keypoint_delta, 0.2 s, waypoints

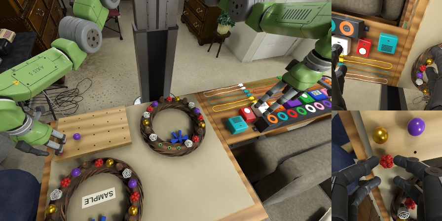R -368 529 201, 1 100 0, 100 -1 9, 20, tips 18 -18 146, 18 18 147, -18 18 147, -18 -18 147. L 405 369 325, 1 100 0, -88 1 -48, 126, tips 18 74 147, 18 -74 147, -18 -74 147, -18 74 147. Base. Camera 627, 5 81 59, 100 -6 0

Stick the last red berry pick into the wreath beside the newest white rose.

R499507500503500499494501497t500501500i500500499m500500500r500501500 L501500500499500500499501500
